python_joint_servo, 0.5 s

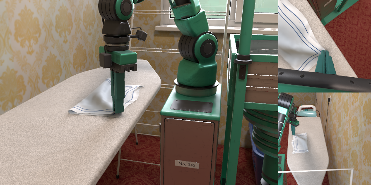R joints -41 22 40 115 22 46 16, 433 413 862, 0 -1 -100, -73 68 -1, 2. Camera 172 1146 1171, 25 -91 -32, -96 -26 0
arm.servo_j([-0.714, 0.390, 0.698, 2.004, 0.382, 0.798, 0.278])
arm.gripper.move(0.002)

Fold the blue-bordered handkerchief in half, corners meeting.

arm.servo_j([-0.722, 0.408, 0.693, 1.993, 0.392, 0.791, 0.285])
arm.gripper.move(0.025)
